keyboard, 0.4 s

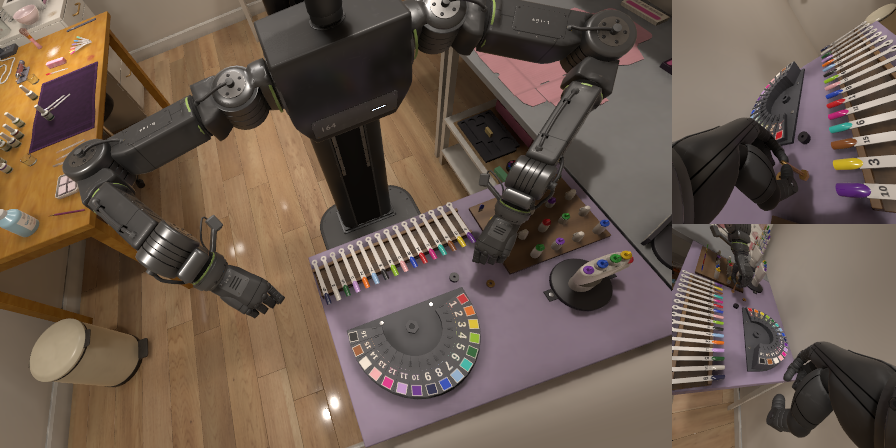R -256 595 191, 0 100 0, 91 0 -41, 10, tips 15 23 91, 15 56 91, 5 37 62, -8 34 55, -18 32 50. L 175 756 308, -5 100 -6, 60 8 80, 0, tips 15 -30 90, 16 -45 92, 5 -36 59, -9 -34 53, -18 -33 48. Base. Camera 809, -18 86 48, 98 20 0

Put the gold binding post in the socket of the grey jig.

L> a43 r21 s37 i1 q2
